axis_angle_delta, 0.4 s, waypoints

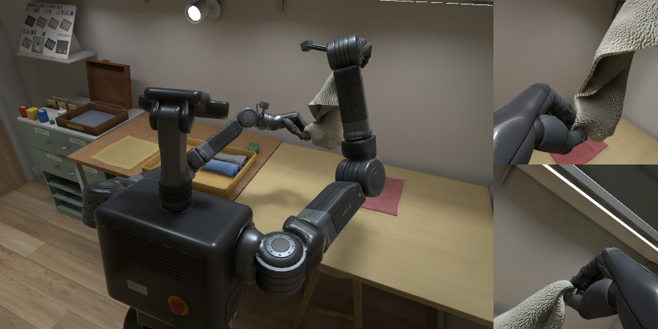R 645 -213 1306, 62 5 -78, 78 -8 62, 0, tips 16 39 124, 20 55 127, 4 45 123, -12 47 121, -28 49 109. L 658 -114 1049, -8 -85 -53, -90 29 -32, 0, tips 16 -37 125, 21 -51 126, 4 -49 124, -12 -47 122, -28 -49 109. Base. Camera -392 -356 1602, 77 35 -54, 41 -91 -1

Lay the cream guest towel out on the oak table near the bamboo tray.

right position: 0.0 -0.3 -1.0; rotation: 0.24 0.07 0.97 2.5; thumb: 0.1 1.8 -0.7; index: 0.0 -1.6 -0.6; middle: 0.1 0.0 -0.1; ring: 0.0 0.0 0.0; little: 0.0 0.1 0.0
left position: -0.1 3.3 1.6; rotation: 0.51 -0.72 -0.48 9.4; thumb: 0.0 -2.1 -0.8; index: -0.1 1.3 -0.5; middle: 0.0 0.2 -0.1; ring: 0.0 0.0 0.0; little: 0.0 0.0 0.0
base: 0.0 0.0 0.0
